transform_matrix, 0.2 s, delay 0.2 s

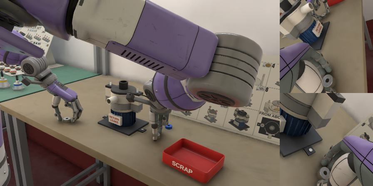R 459 -149 16, 0 0 -100, 91 42 0, 32, tips 15 23 124, 24 70 125, 5 70 125, -11 42 59. L 350 173 16, 0 0 -100, -56 83 0, 36, tips 15 -21 124, 24 -71 126, 7 -72 125, -11 -42 58. Base. Camera -167 -525 416, 77 55 -33, 59 -81 3
right matrix: -0.423 0.906 -0.001 0.459 0.906 0.423 -0.002 -0.149 -0.002 -0.002 -1.000 0.016; gripper: 0.032; thumb: 0.015 0.023 0.124; index: 0.024 0.070 0.125; middle: 0.005 0.070 0.125; ring: -0.011 0.042 0.059
left matrix: -0.826 -0.563 -0.002 0.350 -0.563 0.826 0.000 0.173 0.002 0.001 -1.000 0.016; gripper: 0.036; thumb: 0.015 -0.021 0.124; index: 0.024 -0.071 0.126; middle: 0.007 -0.072 0.125; ring: -0.011 -0.042 0.058
base: 0.000 0.000 0.000

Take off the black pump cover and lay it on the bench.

right matrix: -0.423 0.906 -0.001 0.459 0.906 0.423 -0.002 -0.148 -0.002 -0.001 -1.000 0.016; gripper: 0.034; index: 0.024 0.072 0.125; middle: 0.006 0.072 0.125; ring: -0.010 0.040 0.065
left matrix: -0.826 -0.564 -0.002 0.350 -0.564 0.826 0.000 0.173 0.002 0.001 -1.000 0.016; gripper: 0.048; thumb: 0.015 -0.016 0.124; index: 0.024 -0.078 0.126; middle: 0.006 -0.078 0.125; ring: -0.010 -0.041 0.066
